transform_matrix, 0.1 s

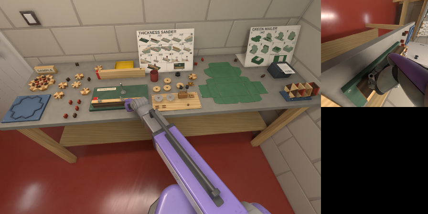R 521 535 46, 80 9 -59, -38 84 -38, 0, tips 15 33 121, 16 62 122, 7 34 82, -8 30 74, -17 31 65. Base. Camera 26 198 780, 57 20 -80, 33 -94 0
matrix: -0.464 -0.378 0.801 0.521 -0.531 0.843 0.090 0.535 -0.709 -0.384 -0.592 0.046; gripper: 0.000; thumb: 0.015 0.033 0.121; index: 0.016 0.062 0.122; middle: 0.007 0.034 0.082; ring: -0.008 0.030 0.074; little: -0.017 0.031 0.065
base: 0.000 0.000 0.000

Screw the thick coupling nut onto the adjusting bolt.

matrix: -0.464 -0.377 0.801 0.520 -0.531 0.843 0.089 0.535 -0.709 -0.384 -0.592 0.046; thumb: 0.015 0.036 0.120; index: 0.017 0.058 0.121; middle: 0.006 0.032 0.078; ring: -0.008 0.029 0.070; little: -0.016 0.031 0.063
